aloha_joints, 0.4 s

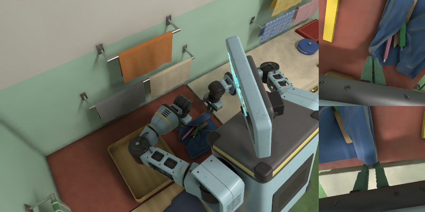R joints 88 42 -85 118 69 -88 -14, 402 -164 46, -1 1 -100, 100 -1 -1, 16. L joints 95 23 -86 106 -105 92 -5, 425 57 83, -1 0 -100, -100 -5 1, 2. Torso joints 444. Base. Camera -16 511 1220, 45 -32 -83, -61 -79 -3
[1.664, 0.409, -1.496, 1.853, -1.831, 1.604, -0.095, 0.02, 1.536, 0.740, -1.478, 2.054, 1.213, -1.536, -0.251, 0.15, 0.444, 0.000, 0.000, 0.000]

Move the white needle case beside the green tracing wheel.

[1.654, 0.382, -1.509, 1.748, -1.845, 1.572, -0.206, 0.02, 1.557, 0.716, -1.456, 1.967, 1.242, -1.542, -0.295, 0.08, 0.444, 0.000, 0.000, -0.001]
